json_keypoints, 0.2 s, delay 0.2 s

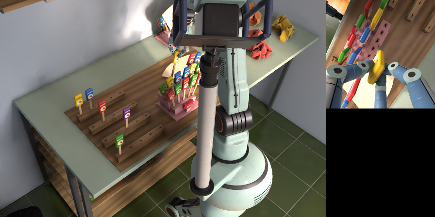R 401 -125 301, -3 20 -98, 100 1 -3, 6, tips 0 -19 146, 5 4 146, -6 4 146. Base. Camera -436 800 1242, 48 -50 -73, -67 -74 6
{"arm": {"points": [404.6, -148.6, 418.5, 388.5, -125.0, 301.3, 414.2, -124.6, 300.7], "thumb": [0.0, -19.1, 146.1], "index": [5.3, 3.7, 145.6], "middle": [-5.8, 3.7, 145.7]}, "base": [0.0, 0.0, 0.000]}

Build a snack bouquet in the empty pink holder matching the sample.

{"arm": {"points": [397.8, -198.9, 410.2, 381.7, -175.8, 292.9, 405.9, -175.5, 292.1], "thumb": [0.0, -4.7, 139.4], "index": [-11.5, -7.0, 132.8], "middle": [11.3, -6.5, 133.5]}}
